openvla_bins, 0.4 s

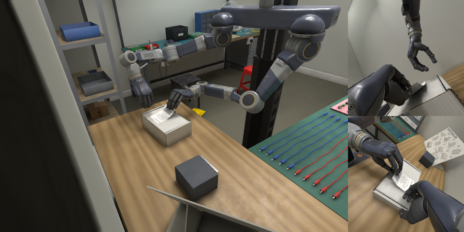R -138 -70 1065, 2 73 68, 60 54 -59, 26, tips 15 26 124, 21 67 125, 4 67 125, -13 68 122, -28 70 109. L -25 -48 1045, -58 81 -14, 48 47 74, 0, tips 16 -35 123, 21 -47 124, 4 -46 125, -13 -47 122, -28 -49 109. Base. Camera 637, -7 -84 -54

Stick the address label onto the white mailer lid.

162 159 99 128 128 128 69 128 128 128 128 128 128 128 128 128 128 128 128 128 128 128 128 129 127 128 133 131 0 128 128 128 128 128 128 128 128 128 128 128 128 128 128 128 128 128 128
